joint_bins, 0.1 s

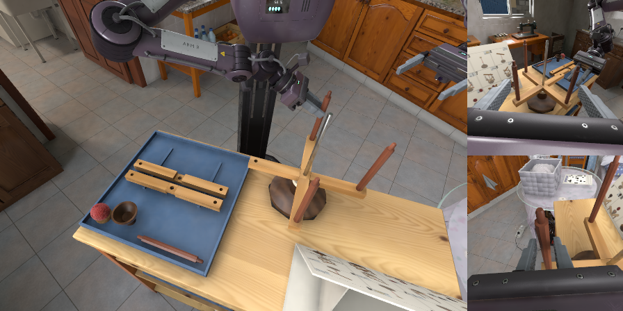R joints 77 43 -121 136 8 -34 -114, 323 83 245, 36 78 -50, 91 -42 0, 27. L joints 74 111 -94 119 -18 59 -125, 376 293 361, 30 -92 -26, -95 -31 0, 110. Torso joints 885. Base. Camera 830 -241 690, -63 9 -77, 13 99 1

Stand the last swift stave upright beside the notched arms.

129 132 124 130 130 130 126 62 128 128 128 128 128 128 128 255 129 128 128 128
